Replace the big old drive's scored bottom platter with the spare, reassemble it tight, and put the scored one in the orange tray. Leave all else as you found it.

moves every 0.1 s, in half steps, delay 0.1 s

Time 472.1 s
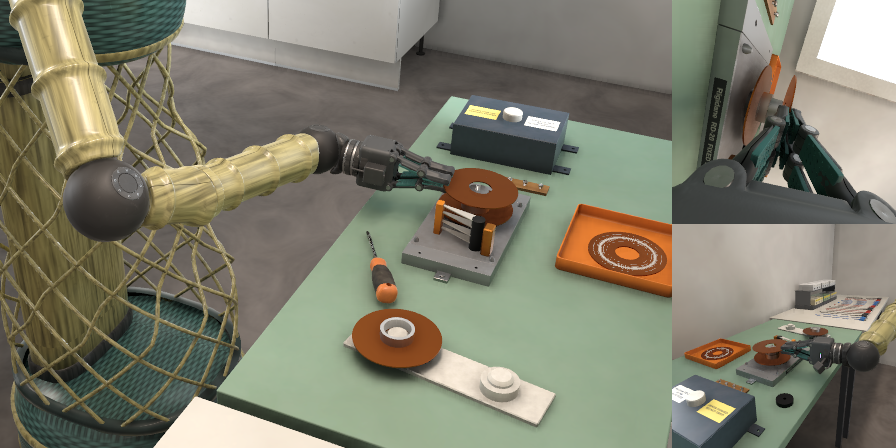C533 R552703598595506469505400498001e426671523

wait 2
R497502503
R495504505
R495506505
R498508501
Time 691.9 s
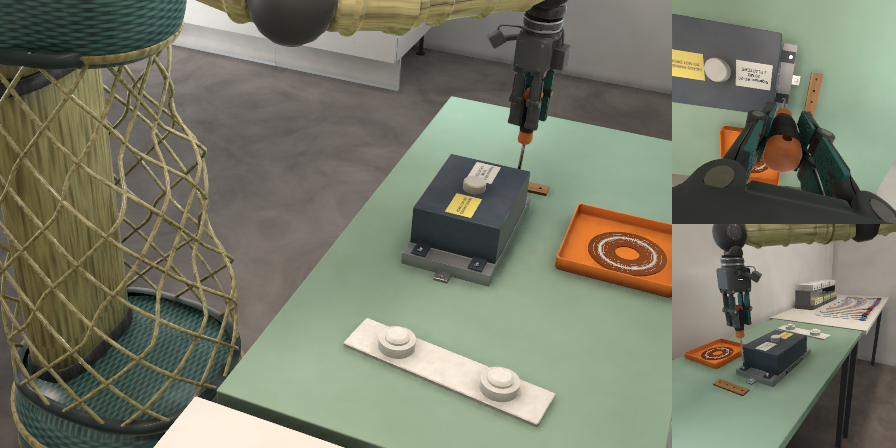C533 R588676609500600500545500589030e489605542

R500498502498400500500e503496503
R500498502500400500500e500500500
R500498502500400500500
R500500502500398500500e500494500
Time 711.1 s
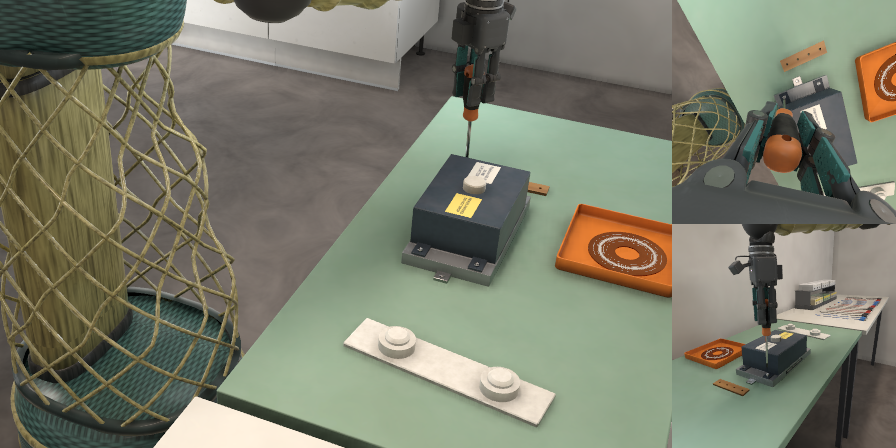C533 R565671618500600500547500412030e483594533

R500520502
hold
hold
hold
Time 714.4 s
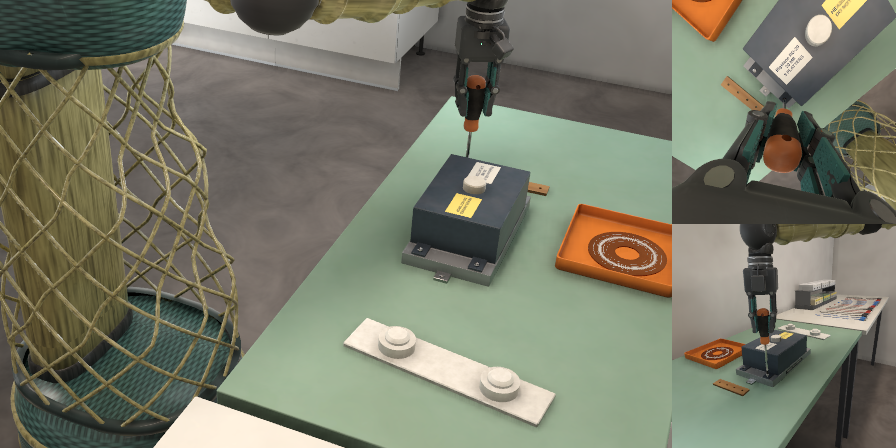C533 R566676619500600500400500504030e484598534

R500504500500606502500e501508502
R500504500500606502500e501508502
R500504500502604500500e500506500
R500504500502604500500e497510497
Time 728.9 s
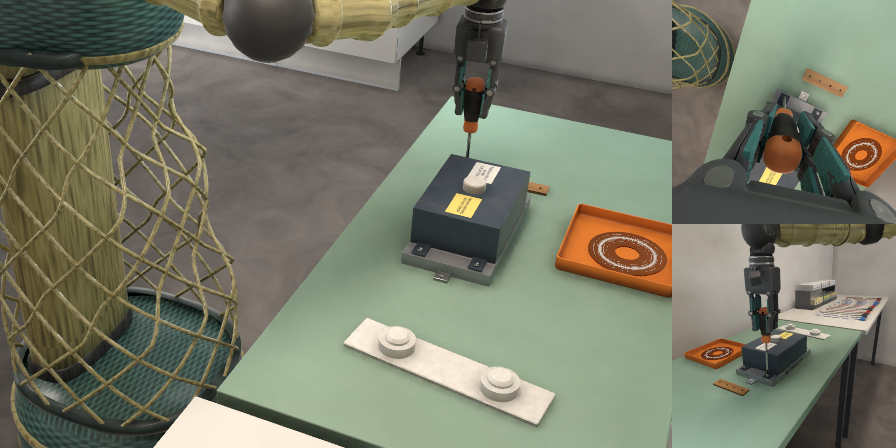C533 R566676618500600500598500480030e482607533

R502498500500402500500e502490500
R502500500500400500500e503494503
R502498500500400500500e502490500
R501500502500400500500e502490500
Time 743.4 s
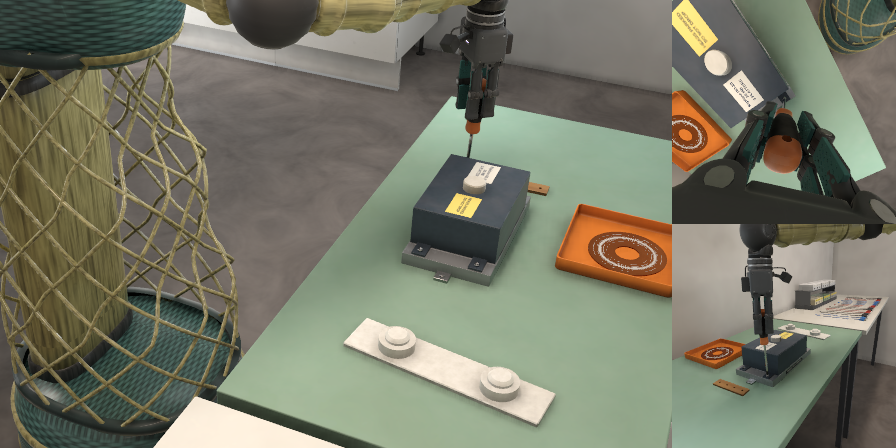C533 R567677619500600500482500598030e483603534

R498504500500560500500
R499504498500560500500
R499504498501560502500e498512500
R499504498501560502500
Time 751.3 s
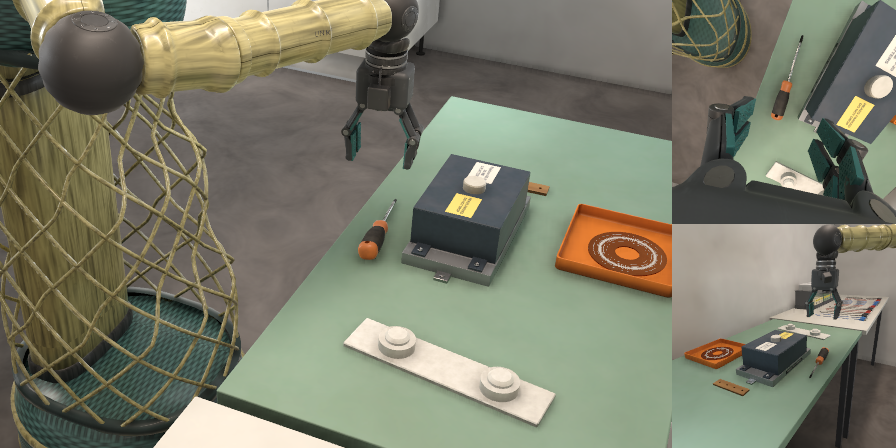C533 R523679576501600500596499472080e433609497

done
